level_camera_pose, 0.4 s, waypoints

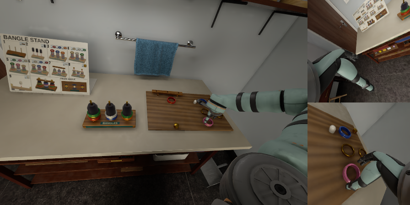R 391 480 450, 0 100 0, 80 0 60, 68, tips 12 -1 104, 18 80 106, 3 80 106. L -455 215 -145, 0 100 0, 59 0 -81, 81, tips 13 10 103, 18 -89 104, 3 -90 105. Base. Head -37 31. Camera 521, 9 66 74, 99 -14 0
R598620362500600500580500560068t500500500i500500500m500500500 L386554214500600500559500419081t500500500i500500500m500500500 B500500500 E500500

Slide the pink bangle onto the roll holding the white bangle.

R598625362500600500580500560069t500499500
